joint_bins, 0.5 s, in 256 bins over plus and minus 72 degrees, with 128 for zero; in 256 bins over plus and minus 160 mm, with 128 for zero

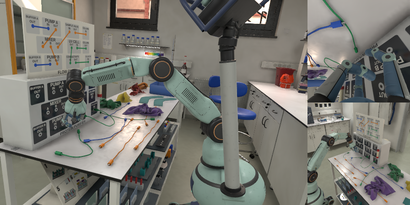R joints -25 33 64 -34 68 33, 612 158 85, 29 -35 -89, 96 9 28, 39, tips 0 29 103, 23 13 147, -23 13 146. Torso joints 145. Base. Camera 10 928 455, 27 -93 -25, -95 -29 8

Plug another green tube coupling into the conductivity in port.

129 126 143 104 115 200 69 128 128 128 128 128 128 128 128 128 128 128 128 128
